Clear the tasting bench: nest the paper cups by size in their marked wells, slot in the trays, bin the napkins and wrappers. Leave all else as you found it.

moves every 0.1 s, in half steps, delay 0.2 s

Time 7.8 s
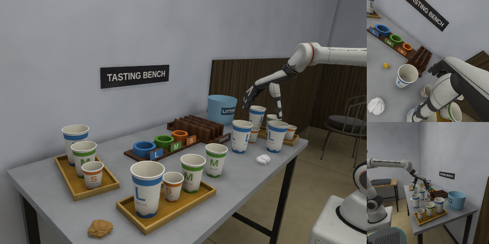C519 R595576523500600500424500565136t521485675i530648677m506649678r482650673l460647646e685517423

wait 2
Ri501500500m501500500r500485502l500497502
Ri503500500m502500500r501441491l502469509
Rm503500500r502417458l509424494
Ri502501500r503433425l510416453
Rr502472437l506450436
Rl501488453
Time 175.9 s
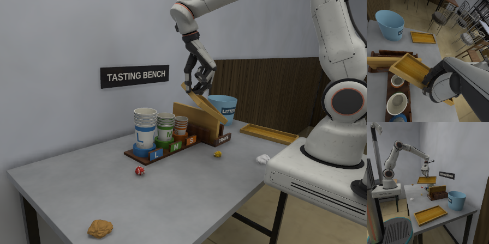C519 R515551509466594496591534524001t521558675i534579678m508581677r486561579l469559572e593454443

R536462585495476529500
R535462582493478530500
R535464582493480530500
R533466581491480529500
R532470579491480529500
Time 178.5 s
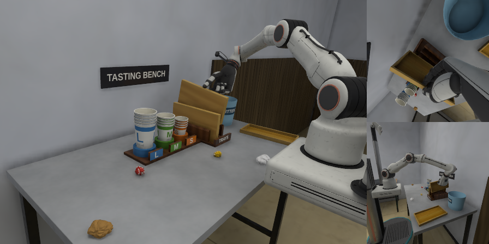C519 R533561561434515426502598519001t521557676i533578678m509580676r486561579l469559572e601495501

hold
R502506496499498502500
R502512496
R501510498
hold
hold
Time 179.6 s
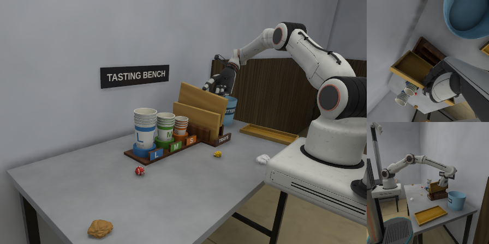C519 R533566560434512426502599514001t521557676i533578678m509580676r486561579l469559572e601499503

R502538496
R501536498
R502532496
R509526491
R512522488499500497500
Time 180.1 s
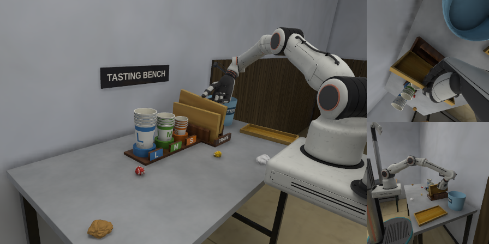C519 R533575560434511425502599514001t521557676i533578678m509580676r486561579l469559572e601503505

R504524495494500493500
R490530507492500490500
R482528511490500489500
R484518510493500492500
R491508505497500497500
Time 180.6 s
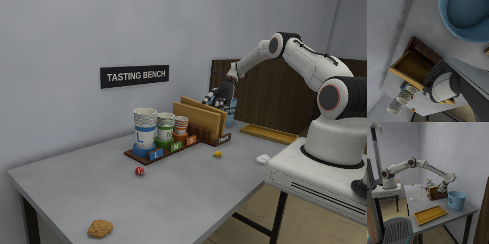C519 R532584561435512425509599508001t521557676i533578678m509580676r486561579l469559572e599512507

hold
hold
hold
Rt503515494i498490496m500493497
Rt500501500i500499500m500499500
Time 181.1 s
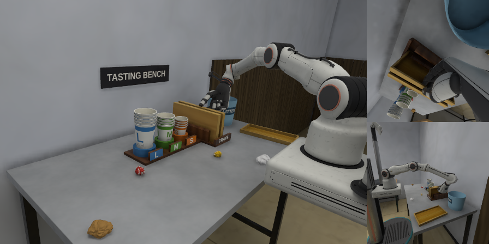C519 R531585562435512425510599507002t521556676i533578678m509580676r486561579l469559572e598516508

Rt500499500i500501500m500501500
Rt500499500i500502500m500502500
Rt500499499i500502499m500502499
Rt500498500i500502500m500502500
Rt500491501i500508500m500509501r500498505l501498504
Rt501491501m500510501l500498504
Rt501493500i500505500m500506501r500497509l501498508
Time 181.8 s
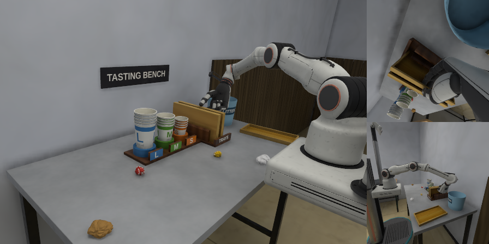C519 R531585562435512425510599507009t521553676i534583678m509584676r486561579l469559572e598516508

Rt500497500m500499501r500498507
R507498503t500498500r500500505l500500504
R517494517m500497500r500500503l500500502
R529482522505500494500m500499500r500500503l500500502
R537464519516498485500
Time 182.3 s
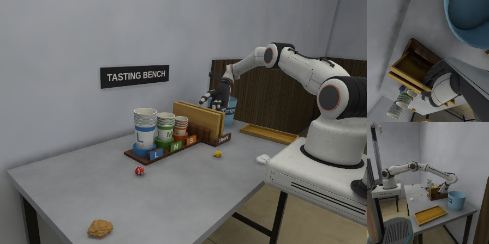C519 R532585563435512425510599507024t521544676i534589678m509590678r486558590l469557582e598518509

R549462509525498479500r500500502l501499502
R562480494529496476500
R570496482529496476500
R571504480529496476500
R571508480530496474500
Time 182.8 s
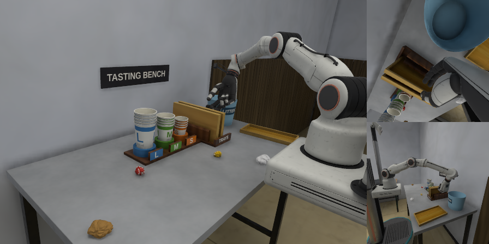C519 R546581566440535428525594525024t521544676i534589678m509589678r486557594l470555584e602497502

R571510480531496472500
R569510479531496472500
R569510479530494474500
R570512477530494474500
R570512477530496474500
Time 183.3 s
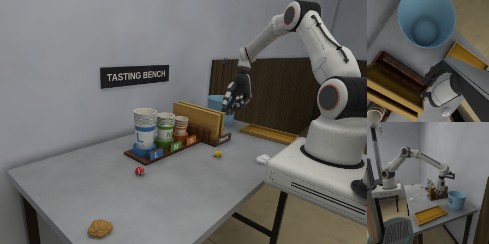C519 R565585562453565440543576549024t521544676i534589678m509589678r486557594l470555584e606475487

R570512477531496475500
R570514477531496475500
R570514477531496475500
R570516477530496474500
R570516477530496474500
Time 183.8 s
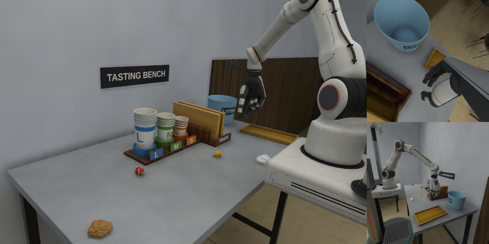C519 R586591558471587460554549568024t521544676i534589678m509589678r486557594l470555584e609462471

R569518475531496475500
R564516477531498477500
R556514480527498480500
R552514482524498482500
R550514483522498481500
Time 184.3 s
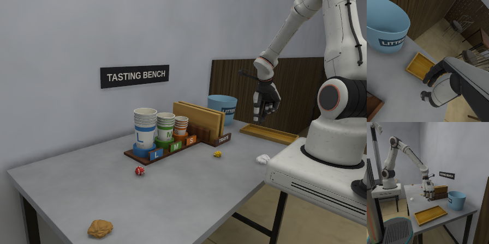C519 R605596554491599486559517579024t521544676i534589678m509589678r486557594l470555584e612456460

R547516484521498483500
R544514485523498484500
R547518484523498484500
R546520486522498486500
R543522487522500486500
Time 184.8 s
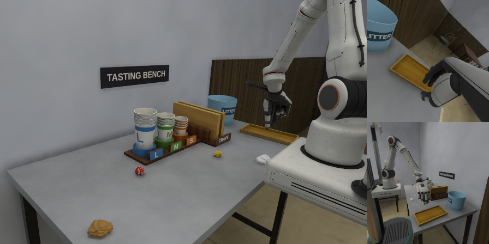C519 R619600551505600506557492582024t521544676i534589678m509589678r486557594l470555584e613455458

R531522490516500490500
R519524493510500493500
R510516498
R503506499503500499500
hold
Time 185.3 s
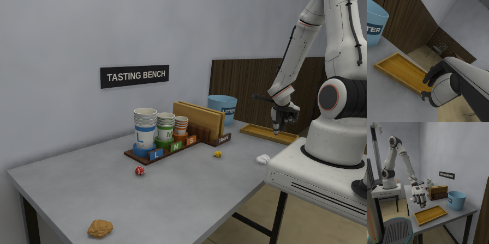C519 R628606549513597519555477580024t521544676i534589678m509589678r486557594l470555584e612458464

hold
hold
hold
R502500501
hold
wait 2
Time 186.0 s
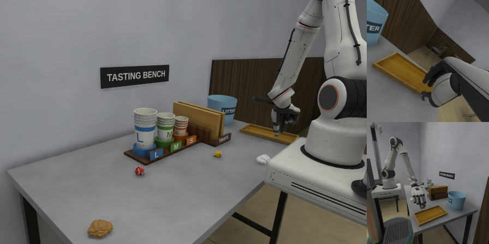C519 R628606549513597520555476580024t521544676i534589678m509589678r486557594l470555584e612458465

R498516499
R496534498
R496538500
R497532501
R498524499
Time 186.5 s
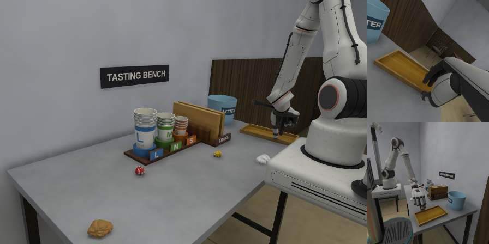C519 R627612549514597520555476580024t521544676i534589678m509589678r486557594l470555584e611462471

R500518496
R501508498
R501504498
hold
hold
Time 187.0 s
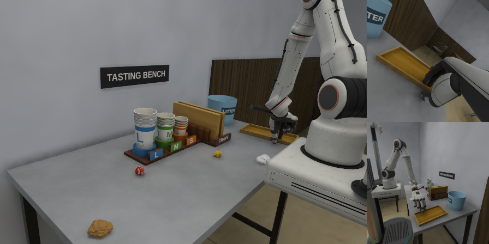C519 R627616549513597520555476580024t521544676i534589678m509589678r486557594l470555584e610464475

Rt500504500i500496500m500495500
hold
Ri500495500m500495500
Rt500503500i500495500m500500499
Rt500503501i500495500m500501500
Rt500503500i500500499
Rt500504500i500501499
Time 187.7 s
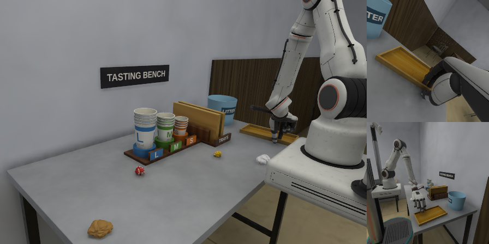C519 R627616549513597520555476580013t521549677i534583678m509586678r486557594l470555584e610464475

Rt500505500i500502500
hold
Rt500505500
Rt500505500i500501500
Rt500502499i500498500m500498499
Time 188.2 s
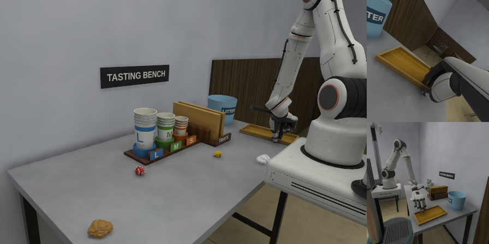C519 R627616549513597520555476580008t522555677i534585678m509586678r486557594l470555584e610464475

Rt501512495i499493498m500493497r500500497l500500498
Rt503524489i498487495m499487494r500500496l501500496
Rt504532485i497483493m499484493r500500496
Ri497484494r500500496l501501496
Rr500500496l501501496
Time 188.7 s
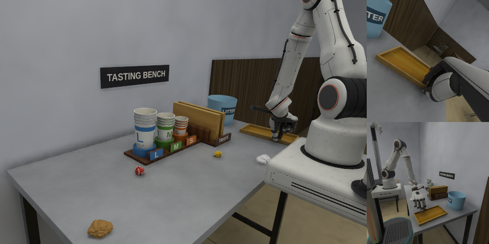C519 R627616549513597520555476580001t522560675i534583677m509583677r486557590l470555581e610464475

Rr499500496
R500492500t503529486r499501496l500501497
R500482500
R501468498497500501500t503529487r500501496l500501497
R503458499489500506500
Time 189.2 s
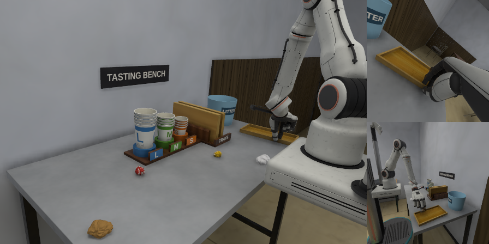C519 R627615550513597520555476580001t522560675i534583677m509583677r486558584l470557576e611463474

R502450501484502510500r500501497l500501498
R499448502484502510500
R497448503484502510500r499502498l500501499
R494450504486502511500
R489454504486502511500
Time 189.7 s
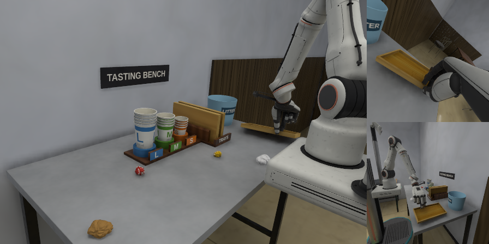C519 R627603549506600507557491581001t522561675i534583678m509583677r486559580l469559573e615455459

R486458502486500511500
R482458501486500511500
R480458500486502511500
R472458498483502512500
R464458497480502515500
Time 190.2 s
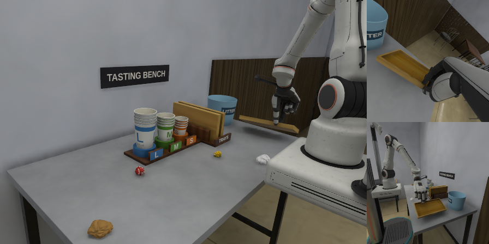C519 R622592548496600493559508580001t522561675i534583678m509583677r485560580l469559572e617452451

R456458495477502516500
R443458494474502519500
R431462492470502521500
R423462491469502525500
R424466493470502526500
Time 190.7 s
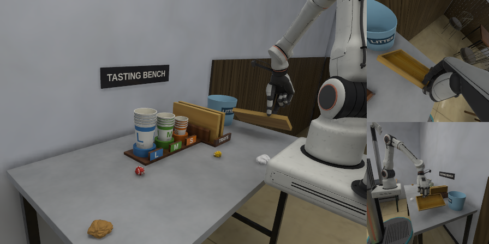C519 R608581546481594472558534574001t522561675i534583678m509583677r485560580l469559572e616452451

R424466498470504526500
R423466504468504527500
R422468510468504527500t503528488i497482493r500502499
R424470516470504526500
R426470521470504526500
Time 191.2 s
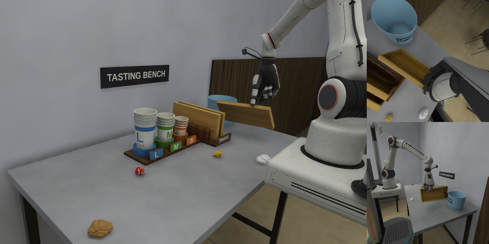C519 R584570545459574447548567557001t522560675i534583678m509582677r486561579l469559572e613457463

R426468527469504528500
R429470533469504528500
R430472538470504526500
R431474539470504526500
R429478540469506528500
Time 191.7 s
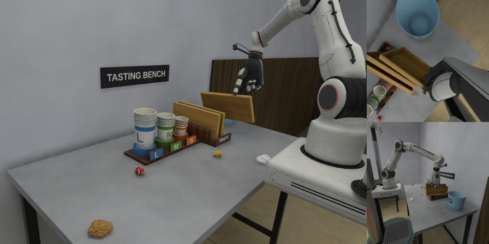C519 R566562552445550433534587537001t523560675i534583678m509582677r486561579l469559572e610470482

R432484537472506527500
R438494533475504526500
R454510523479504521500
R472526513483504517500
R489524504490504511500
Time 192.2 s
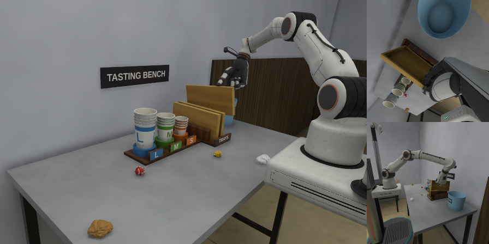C519 R548558562436521426516598514001t523560675i534583678m509581676r486561579l469559572e606493501

R498520499495504506500
hold
R499502497t501529487m499489494
hold
hold
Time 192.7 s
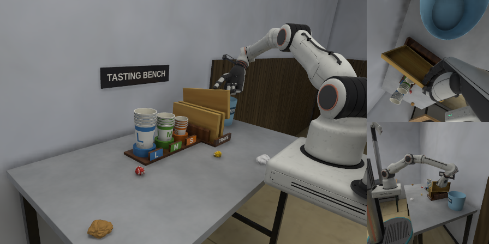C519 R547561563434514426511599509001t523560675i534583678m509581676r486561579l469559572e606498503

hold
hold
hold
R500496496
hold
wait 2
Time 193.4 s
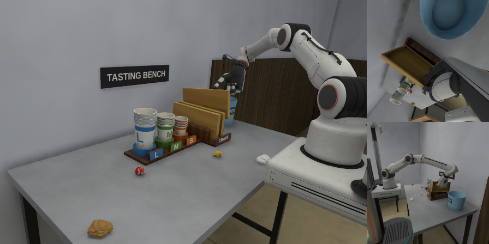C519 R546561562434514427511599509001t522560675i534583678m509581676r486561579l469559572e606498503

R504502495498500504500
R505508494495502506500
R504520495
R502528496
R501534498
R501538498
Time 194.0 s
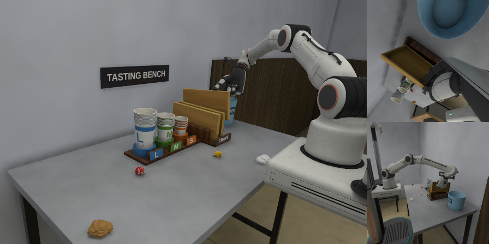C519 R547565562433511427509599507001t522560675i534583678m509581676r486561579l469559572e607500504

R501536498
R499532497
R494526504502500501500
R489524506503500503500t501529487i496482493m499490496
R498530499506500507500
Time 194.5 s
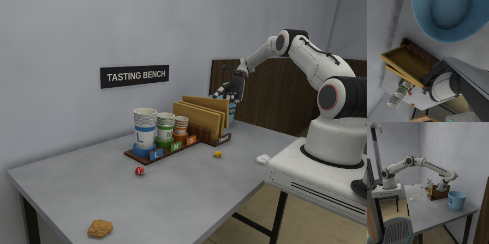C519 R547575562433510427508599506001t522560675i534583678m509581676r486561579l469559572e606505507

R510536487510502511500
R519532482510502511500
R518524484509502509500
R511510490
hold
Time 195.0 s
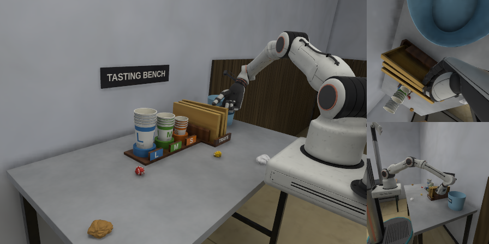C519 R548583561432509427500599512001t522560675i534583678m508581676r486561579l469559572e608504506

hold
R499498497
Rt500522491i497486495m500492497
Rt500507498i499495499m500497499
Rt500499500i500501500m500501500
Rt500499500m500501500
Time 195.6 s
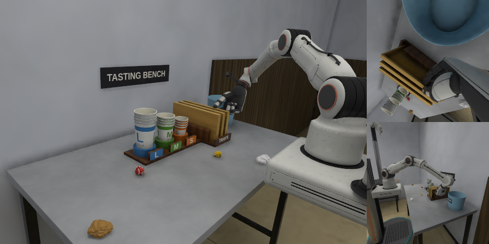C519 R549585560432510427500599514001t522559676i533583678m509581676r486561579l469559572e609503506

Rt500499500i500502500m500502500
Rt500498500i500502500m500502500
Rt500493500i500506500m500506500r500499502l500499502
Rt500484500i500511500m500512501l500500504
Rt500480500i500515500m500516501r500497508l501498504
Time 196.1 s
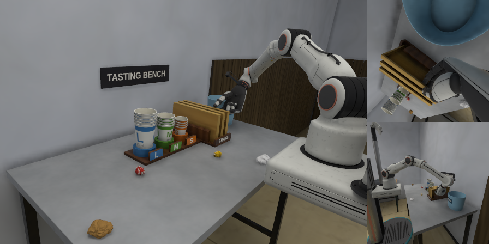C519 R549585560432510427500599514010t522555676i533587678m509586677r486561580l469559573e609502506

Rt500479501i500517500m500518501r500498505l501497508
Rt500481500i500517500m500518500r500496506l501498506
Rt500482500i500517500m500518500r500497505l500501504
Rt500487500l501500503
Ri500504500m500504500r500500503
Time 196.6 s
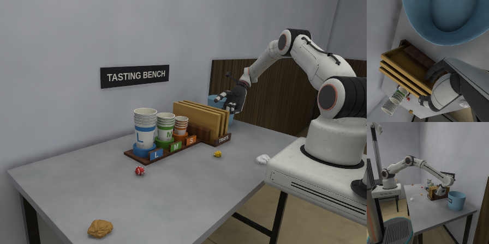C519 R549585560432510427500599514069t522524676i533614678m509614678r486556589l469556582e609502506

Ri500499500m500499500r500501502
hold
R503498499r500501502l500500501
R511494510
R519482520503498499500r500501501
R521448525507492494500
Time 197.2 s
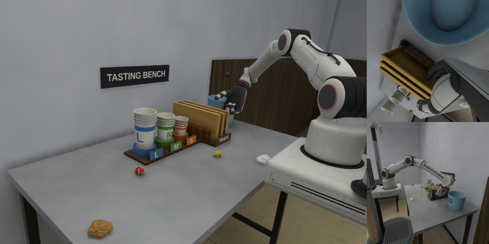C519 R549584561432510427500599514080t522516677i533618678m509618678r486556593l469556585e609503506

R515414520511486490500
R503392508514482489500
R493388490516478490500
R476406460516478490500
R459434431516478490500
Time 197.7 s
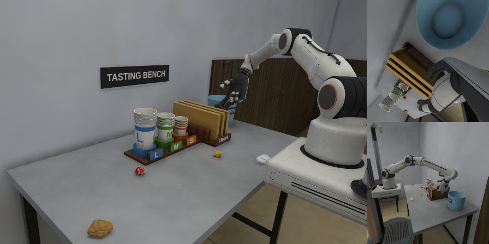C519 R553566566440521423505597523080t522516677i533617678m509618678r486557594l469556585e607498504

R451470411516478490500
R450496404518478491500
R447512400518480491500
R449518401518480491500
R450520404519480491500
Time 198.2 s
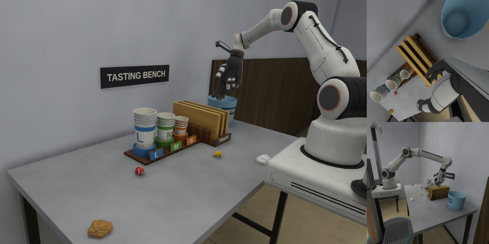C519 R543557545459539418508592539080t522516677i533617678m509618678r486557594l469556585e600475485

R449520401519480491500
R450518404519480493500
R450520404520480494500
R452520405520482494500
R451520402520482496500
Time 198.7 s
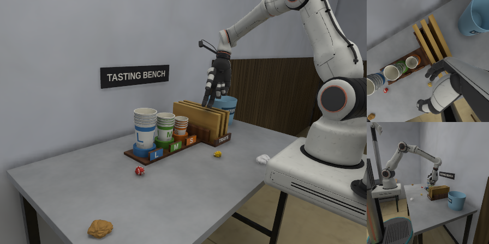C519 R530564519477555420505583555080t522516677i533617678m509618678r486557594l469556585e595462466

R450522399520482496500
R451522402521482499500
R452520403521480499500
R453520401521482499500
R451522400520482500500
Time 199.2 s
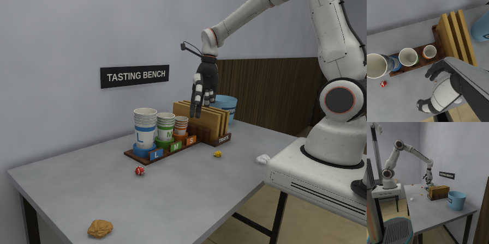C519 R517572493493570429496571570080t522516677i533617678m509618678r486557594l469556585e593456450

R452522403519482502500
R452522403519482502500
R455522402519482502500
R455522402519482502500
R454522404518482504500
